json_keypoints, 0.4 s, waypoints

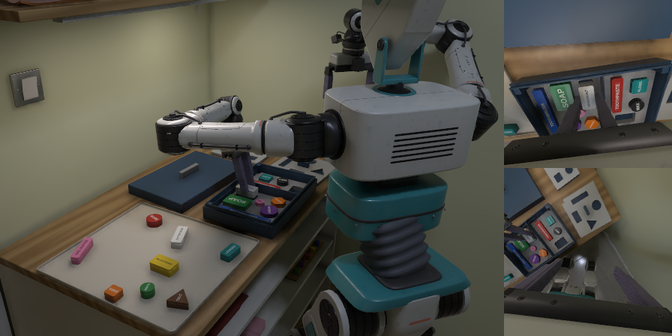R 367 -61 1094, 0 0 -100, 0 -100 0, 128. L 393 250 856, -18 -18 -97, 68 -73 1, 33. Base. Camera -824 678 1523, 85 -31 -42, -33 -94 2
{"right": {"points": [367.4, -60.8, 1214.1, 367.4, 13.3, 1094.2, 367.3, -134.7, 1094.0]}, "left": {"points": [414.0, 271.5, 972.1, 410.7, 230.5, 856.2, 374.3, 269.4, 855.7]}, "base": [0.0, 0.0, 0.000]}

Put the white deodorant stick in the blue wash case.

{"right": {"points": [367.6, -60.2, 1214.0, 367.6, 13.8, 1094.0, 367.5, -134.2, 1093.9]}, "left": {"points": [415.2, 271.3, 954.1, 408.7, 232.8, 838.2, 376.3, 267.4, 838.2]}}
